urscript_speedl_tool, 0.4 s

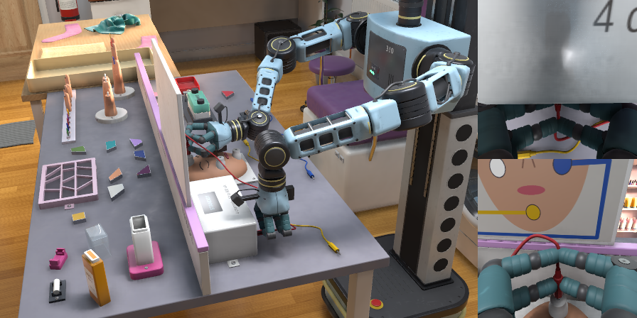R -175 647 1308, -92 2 -39, -39 0 92, 0, tips 19 -4 109, 19 6 109, -19 10 107, -19 -8 106. L 49 739 1003, 0 100 0, -24 0 97, 2, tips 19 9 107, 19 -9 106, -19 -5 108, -19 5 109. Base. Camera 1561, -2 47 88, 100 4 0

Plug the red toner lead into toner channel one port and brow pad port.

speedl(in_tool([-0.006, 0.000, 0.000, 0.00, 0.00, 0.00]), a=5) # right
rq_move(255) # right
set_thumb([0.000, 0.000, 0.000]) # right
set_index([0.000, 0.000, 0.000]) # right
set_middle([0.000, 0.000, 0.000]) # right
set_ring([0.000, 0.000, 0.000]) # right
speedl(in_tool([0.005, -0.001, 0.000, 0.00, 0.00, 0.00]), a=5) # left
rq_move(255) # left
set_thumb([0.000, 0.000, 0.000]) # left
set_index([0.000, 0.000, 0.000]) # left
set_middle([0.000, 0.000, 0.000]) # left
set_ring([0.000, 0.000, 0.000]) # left
set_base([0.000, 0.000, 0.000])
